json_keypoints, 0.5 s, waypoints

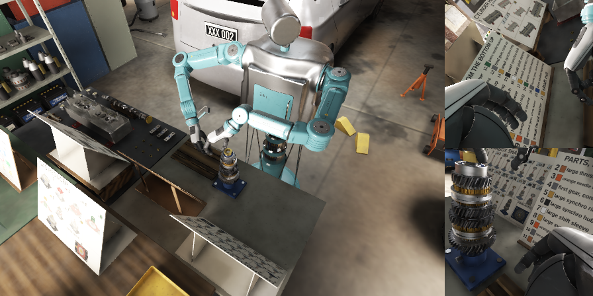R 402 -200 132, -17 47 -86, 94 34 0, 28, tips 15 17 125, 15 76 126, 6 43 74. L 471 -77 259, 0 0 -100, -69 72 0, 37, tips 18 -25 123, 24 -77 125, 6 -77 125. Base. Camera 1075 396 1105, -54 -40 -74, -56 83 -4
{"right": {"points": [422.7, -257.2, 235.6, 379.9, -208.5, 131.8, 424.6, -192.4, 131.8], "thumb": [15.0, 17.0, 124.6], "index": [15.2, 75.9, 125.6], "middle": [6.4, 43.2, 74.3]}, "left": {"points": [471.2, -77.4, 378.9, 451.5, -56.8, 259.0, 490.9, -97.8, 258.9], "thumb": [18.1, -25.4, 123.4], "index": [23.9, -76.9, 125.4], "middle": [6.3, -77.4, 125.4]}, "base": [0.0, 0.0, 0.000]}

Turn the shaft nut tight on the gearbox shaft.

{"right": {"points": [422.4, -256.7, 235.3, 379.3, -208.2, 131.6, 424.5, -192.0, 131.5], "thumb": [15.0, 17.2, 124.6], "index": [15.2, 76.0, 125.6], "middle": [6.5, 43.2, 74.4]}, "left": {"points": [465.1, -46.7, 376.8, 439.2, -23.6, 256.7, 491.6, -70.4, 256.9], "thumb": [15.3, -11.6, 125.0], "index": [23.9, -77.0, 125.4], "middle": [6.3, -76.7, 125.4]}}
